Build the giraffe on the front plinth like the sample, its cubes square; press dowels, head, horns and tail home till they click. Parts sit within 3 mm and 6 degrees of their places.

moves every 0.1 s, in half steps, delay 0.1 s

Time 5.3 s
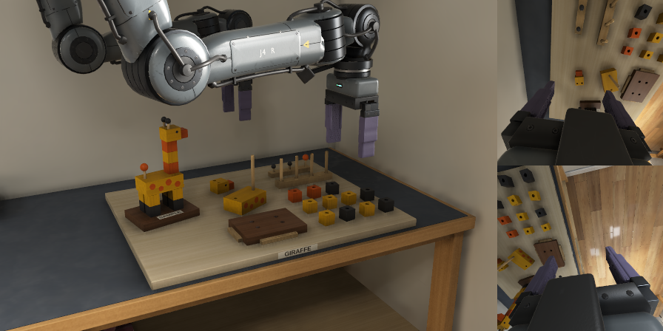C520 R544575481500600500541500409094e472528427 L491581572500600500541500409094e412532529

hold
B500499502
B501497507
B502493513
B503490520
B504486527
B504483533
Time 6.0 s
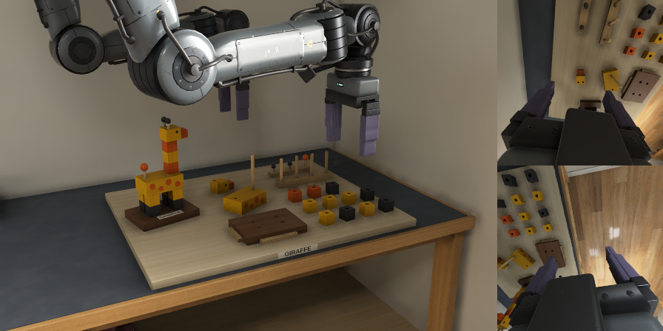C520 R545575484500600500544500410094e475528427 L489581573500600500544500410094e411532527

B505480539
B506478545
B508475550
B509472555
B509469560
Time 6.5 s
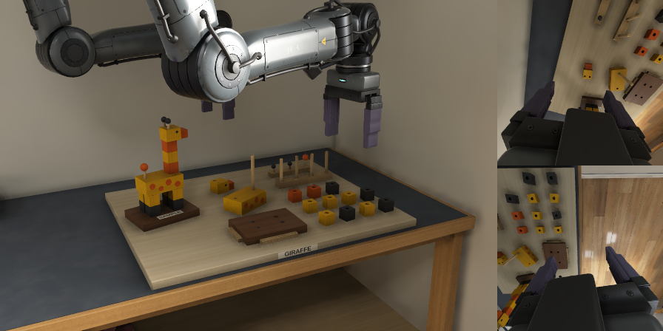C520 R548575496500600500557500418094e487528429 L478581575500600500557500418094e408532517

B510467565
B511466569
B512464573
B512463576
B512461579
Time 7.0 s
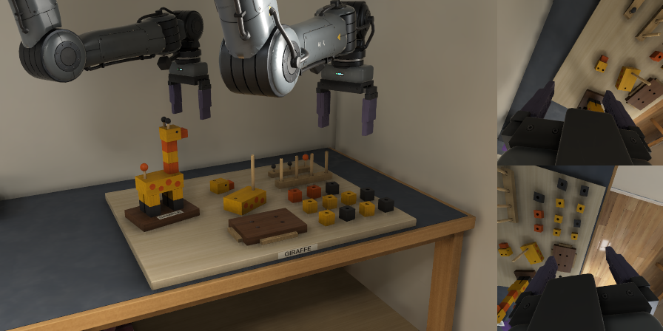C520 R548575516500600500576500435094e506528435 L460581574500600500576500435094e407532501

B513460581
B514459582
B514459583
B513458584
B513458584
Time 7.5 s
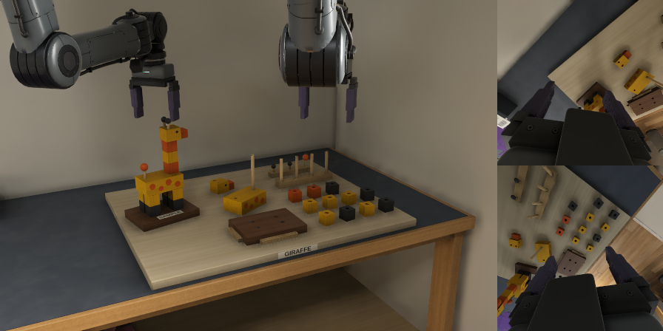C520 R541575539500600500592500462094e525528450 L440581568500600500592500462094e412532482

B514459583
B514459582
B513460580
B512461578
B512463576
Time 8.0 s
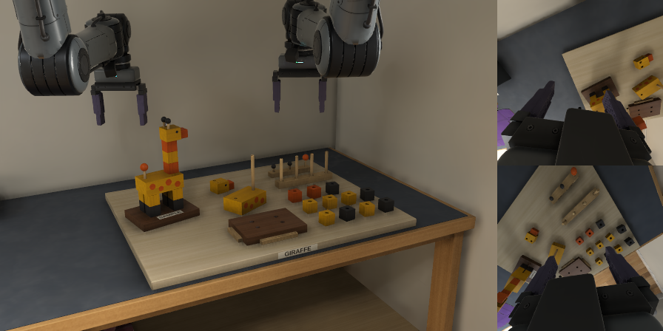C520 R527575559500600500600500492094e540528470 L422581555500600500600500492094e422532465

B512464573
B511465569
B510467565
B509470561
B509473556
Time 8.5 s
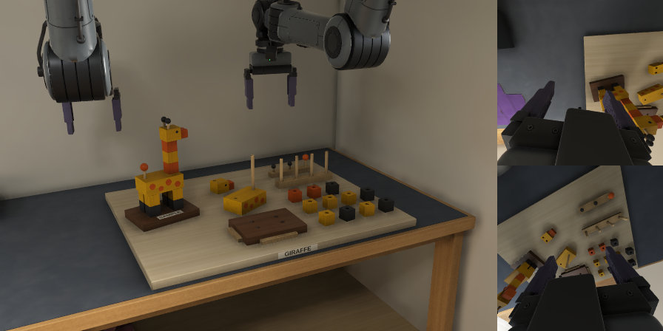C520 R511575572500600500598500520094e547528490 L410581540500600500598500520094e435532453

B508475551
B506477545
B505480539
B505483533
B504486527
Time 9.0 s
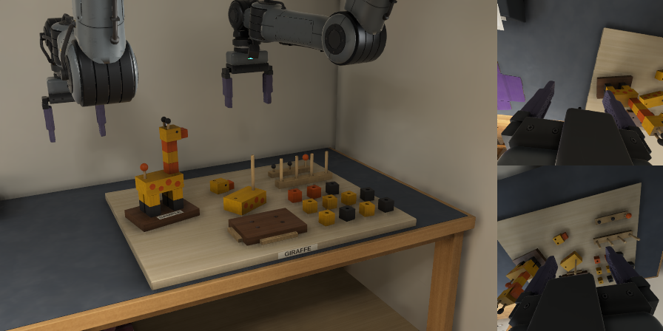C520 R497575578500600500593500538094e549528504 L405581528500600500593500538094e445532447

B503490521
B502493514
B501496507
hold
hold
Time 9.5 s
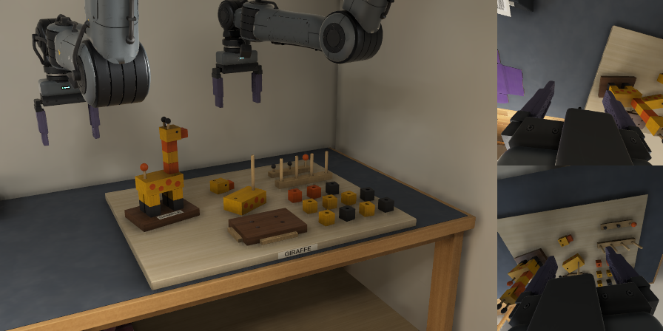C520 R492575580500600500590500544094e549528510 L403581523500600500590500544094e449532446

hold
hold
R514506494500500500460 L506498483
R531516489500500500460 L514496460
R549536480500502500460 L525504434
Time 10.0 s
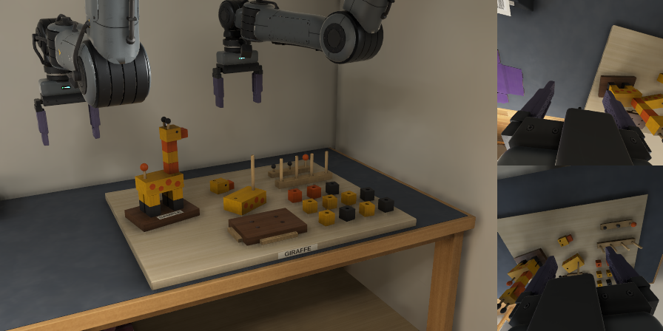C520 R493575580500600500590500544094e549528509 L404580522500600500590500544094e450533444

R559548477500504500500 L529510418
R568558472500504500460 L532516408
R570560473500502500460 L534520407
R565556475500502500460 L532520411
R557550477500502500472 L527516422
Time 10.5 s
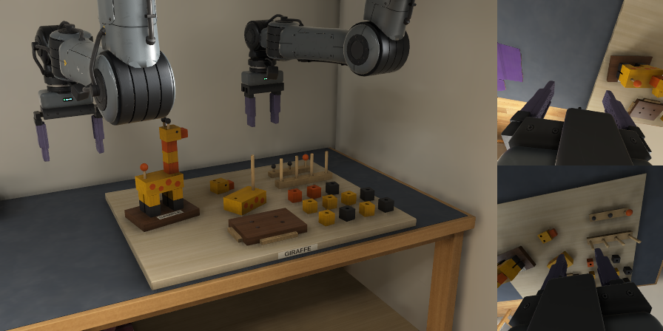C520 R507587574500600500591500542055e560533498 L410583503500600500590500544094e462534425

R542534484 L519510445
R527520491 L512504468
R510508498 L503500486
L500500496
hold
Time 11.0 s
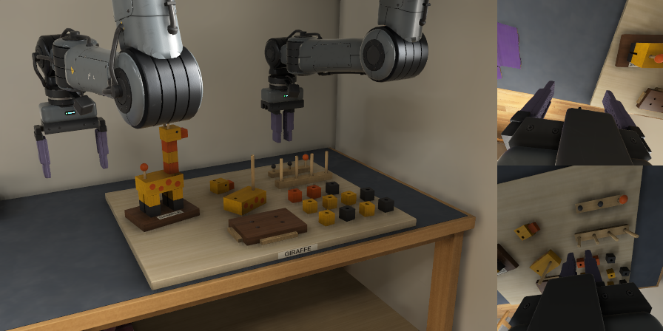C520 R519597570500600500591500541020e565534492 L416585487500600500590500544094e470532414

R500500500
L500500500
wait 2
R497518501
R497538501
R497556501500502500500
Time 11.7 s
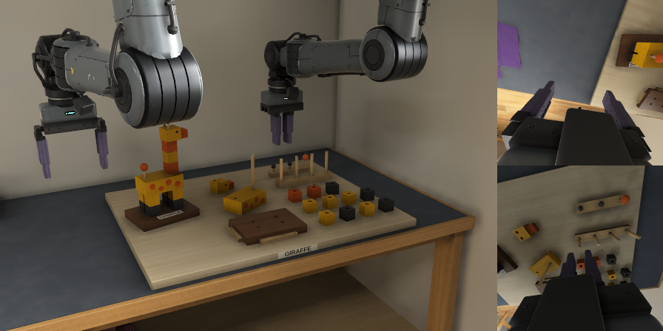C520 R519600570500600500591500541020e565534492 L416586487500600500590500544094e470532414

R499568502
R500572500
R500566500500500500493
R500548500
R500530500
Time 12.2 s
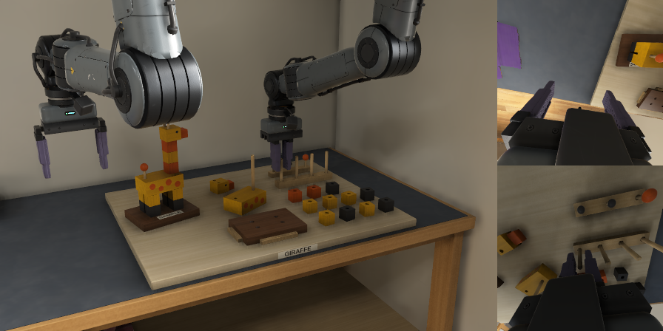C520 R519617570500600499592500540020e563533497 L416586487500600500590500544094e470532414

R500514500
hold
hold
R500500500500500500487
hold
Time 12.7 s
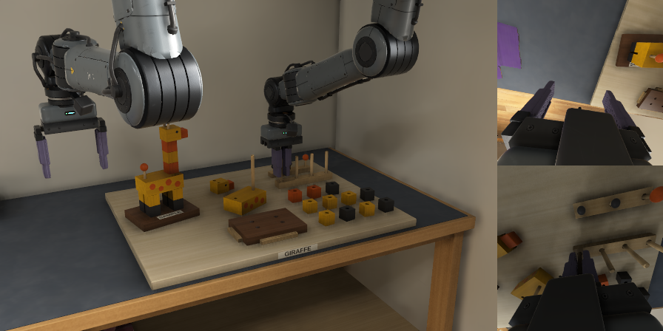C520 R518620570500600500592500540008e562533498 L416586487500600500590500544094e470532414

hold
hold
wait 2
R500480500
R500462496
R499462477
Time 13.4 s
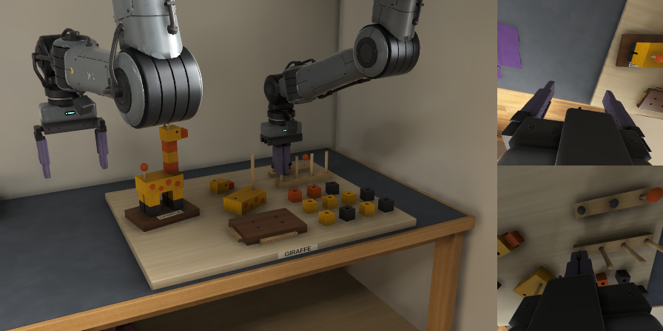C520 R518617570500600500592500540007e563533497 L416586487500600500590500544094e470532414

R495472453
R492482424
R489488404
R485496393
R483500394
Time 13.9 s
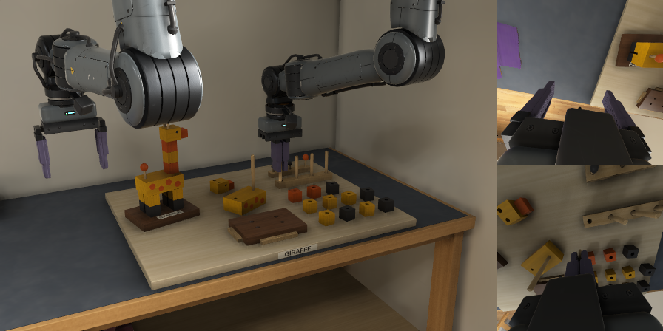C520 R516611552500600500592500540007e569534484 L416586487500600500590500544094e470532414

R477502396
R472504398
R468504400
R463504402
R456504410
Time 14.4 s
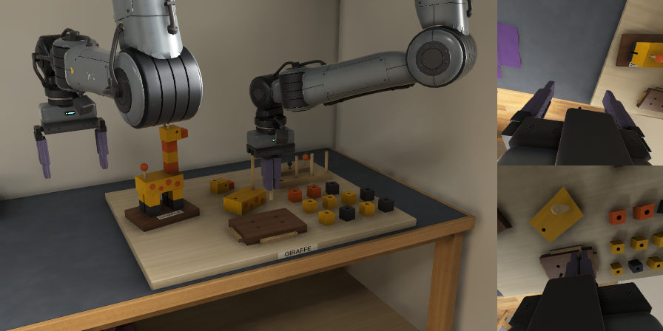C520 R509612524500600500592500540007e580533474 L416586487500600500590500544094e470532414

R454504424
R459502449
R472502472
R485500490
R496500495500498500500
